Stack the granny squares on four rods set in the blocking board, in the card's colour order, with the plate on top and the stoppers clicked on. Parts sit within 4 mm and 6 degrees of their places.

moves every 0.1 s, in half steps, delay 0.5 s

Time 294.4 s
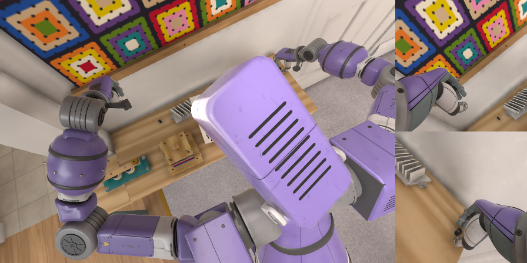C568 R564726410500600500436500577028t515526624i523568626m506568625r490540566e621653336 L416631329493598516532517407011t514466624i523440625m507440625r490460566e410625236

hold
Rt500505500i500496500m500495500
Rt500504500i500497500m500495500
Rt500504500i500496500m500495500
Rt500504500i500496500m500495500
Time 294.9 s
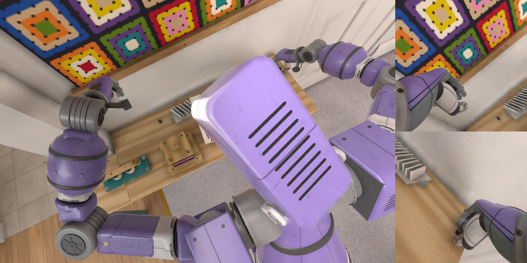C568 R564727410500600500436500577022t515529624i523565625m506566625r490540566e621653336 L416631329493598516532517407011t514466624i523440625m507440625r490460566e410625236

Rt500505500i500496500m500495500
Rt500502500i501500500m500499500
Rt500506498i500499499m500498499
Rt501510496i499497498m500497497r500500497
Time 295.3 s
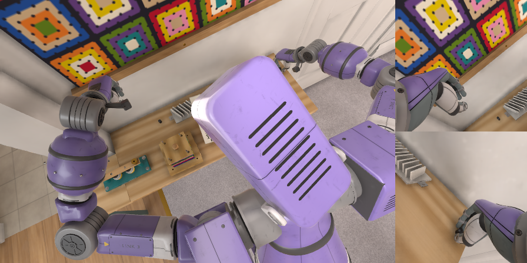C568 R564727410500600500436500577011t515534625i523560625m506560625r490540566e621653336 L416631329493598516532517407011t514466624i523440625m507440625r490460566e410625236

Rt501510496i499495498m500495497
R500498500t501510497i499494499r500500497
R499482499r500500497
R494462497r500500497
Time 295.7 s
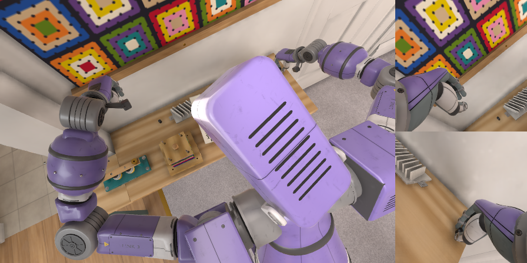C568 R564726410500600500436500577009t515535625i524558625m506558626r490540566e621653336 L416631329493598516532517407011t514466624i523440625m507440625r490460566e410625236

R478442485500496500500r500500497
R459430470500490500500
R443428458500488500500r500501497
R433430451500486500500e503474503
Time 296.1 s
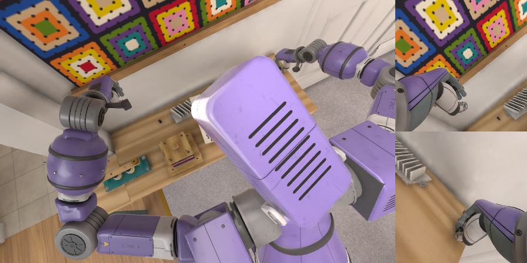C568 R564725410500600500436500577006t515537624i524558625m507558625r490540562e621652336 L416631329493598516532517407011t514466624i523440625m507440625r490460566e410625236

R430436449500486500500e495476509
R428436449500486500500r500501499
R426440447500484500500
R425436446499484501500
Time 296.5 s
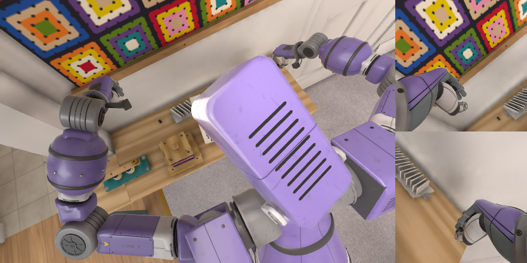C568 R554710403500600501431500572006t515537624i524558626m507558625r490541558e624648335 L416631329493598516532517407011t514466624i523440625m507440625r490460566e410625236

R429438447499486501500r499501499
R426436447500484500500
R427438446500484500500
R426436447500484500500e458480527
